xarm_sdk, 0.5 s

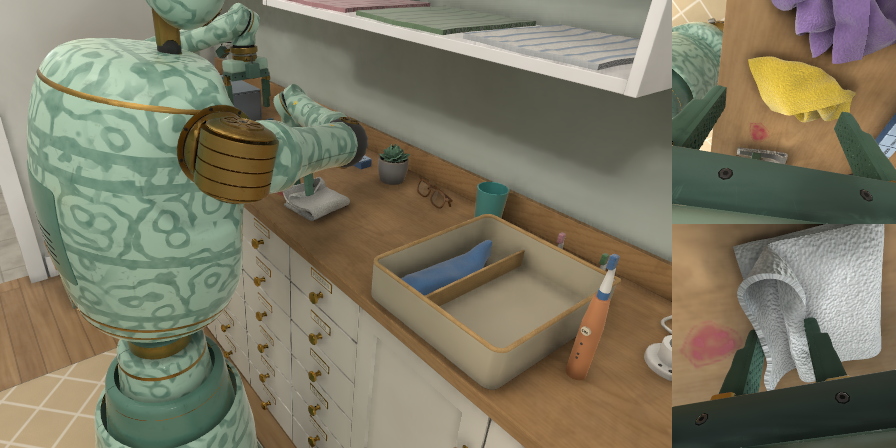R 429 131 37, 2 -17 -99, 13 -98 17, 37. L 421 389 181, 0 -8 -100, 100 8 -1, 100. Base. Camera -200 -855 600, 52 70 -49, 81 -58 3
right.set_servo_cartesian([428.6, 131.2, 36.6, 170.1, 0.1, 7.8])
right.set_gripper_position(285)
left.set_servo_cartesian([421.3, 389.4, 181.1, -179.6, 4.5, 94.5])
left.set_gripper_position(772)
base.move(0.0, 0.0, 0.0)

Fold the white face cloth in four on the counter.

right.set_servo_cartesian([424.4, 165.2, 39.0, 183.8, 0.0, 7.8])
right.set_gripper_position(310)
left.set_servo_cartesian([421.4, 389.6, 181.1, -179.6, 4.5, 94.5])
